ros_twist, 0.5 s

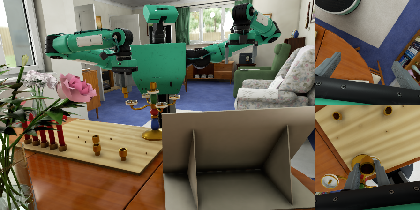R 523 -100 258, 0 0 -100, -56 -83 0, 29. L 352 407 344, 0 0 -100, 0 100 0, 110. Base. Camera 1427 134 427, -96 -11 -26, -10 99 -5

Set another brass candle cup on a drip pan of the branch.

right_twist: {linear: {x: -0.072, y: 0.024, z: -0.022}, angular: {x: -0.01, y: 0.00, z: 0.94}}
right_gripper: {position: 0.017}
left_twist: {linear: {x: 0.000, y: 0.000, z: 0.000}, angular: {x: 0.00, y: 0.00, z: 0.00}}
left_gripper: {position: 0.110}
cmd_vel: {linear: {x: 0.000, y: 0.000}, angular: {z: 0.000}}
